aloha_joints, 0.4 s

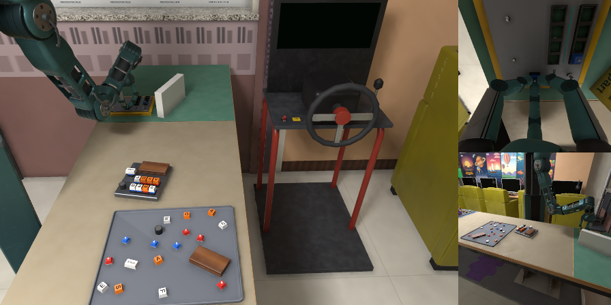R joints -34 19 99 41 -105 116, 378 284 836, 0 0 -100, 40 -92 0, 5, tips 0 -13 152, 12 7 152, -4 2 151. Torso joints 650. Base. Camera -61 -949 1495, 50 64 -58, 79 -62 1
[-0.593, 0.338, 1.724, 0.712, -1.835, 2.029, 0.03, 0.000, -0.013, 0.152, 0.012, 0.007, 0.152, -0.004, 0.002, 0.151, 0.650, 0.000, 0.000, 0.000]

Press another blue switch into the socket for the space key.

[-0.593, 0.338, 1.720, 0.711, -1.833, 2.028, 0.03, 0.000, -0.014, 0.152, 0.012, 0.007, 0.152, -0.005, 0.003, 0.151, 0.650, 0.000, 0.000, 0.000]
